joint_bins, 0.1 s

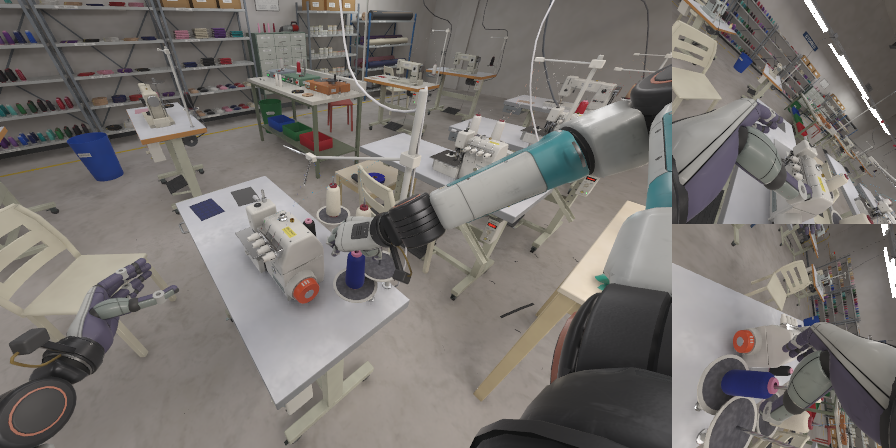R joints -30 104 -4 130 15 -31 45, 419 -350 1037, 32 -36 -88, 76 65 1, 81, tips 15 -2 122, 21 93 122, 4 94 123, -12 94 119, -28 92 103. L joints 11 16 -17 106 52 -30 59, 554 22 1094, 27 -96 -9, -96 -27 4, 93, tips 15 10 122, 21 -103 119, 4 -105 123, -13 -106 119, -28 -101 98. Torso joints 546. Camera 99 -53 1468, 62 -48 -62, -61 -79 0

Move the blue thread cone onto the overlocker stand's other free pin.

145 135 117 139 133 124 132 254 128 128 128 128 130 127 128 131 127 128 131 128 128 130 126 128 128 128 128 128 128 128 255 128 128 128 128 128 128 128 128 128 128 128 128 128 128 128 128
